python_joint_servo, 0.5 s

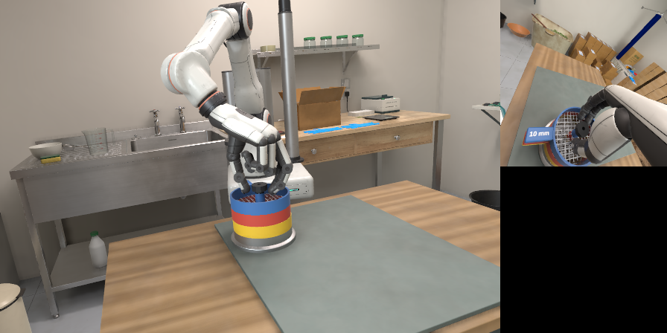R joints 18 14 102 15 84 -133, 559 -24 137, 0 0 -100, 26 96 0, 42, tips 21 35 176, 34 99 178, 9 98 178, -14 57 94, -30 55 85. Torso joints 505. Base. Camera 1316 -67 379, -97 3 -25, 6 99 -8
arm.servo_j([0.317, 0.244, 1.782, 0.263, 1.474, -2.318])
arm.gripper.move(0.042)
arm.move_thumb(0.021, 0.035, 0.176)
arm.move_index(0.034, 0.099, 0.178)
arm.move_middle(0.009, 0.098, 0.178)
arm.move_ring(-0.014, 0.057, 0.094)
arm.move_little(-0.030, 0.055, 0.085)
torso.move(0.505)
base.move(0.000, 0.000, 0.000)

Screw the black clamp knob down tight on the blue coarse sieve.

arm.servo_j([0.317, 0.255, 1.763, 0.254, 1.480, -2.305])
arm.gripper.move(0.031)
arm.move_thumb(0.021, 0.040, 0.176)
arm.move_index(0.034, 0.092, 0.178)
arm.move_middle(0.009, 0.093, 0.178)
arm.move_little(-0.030, 0.056, 0.085)
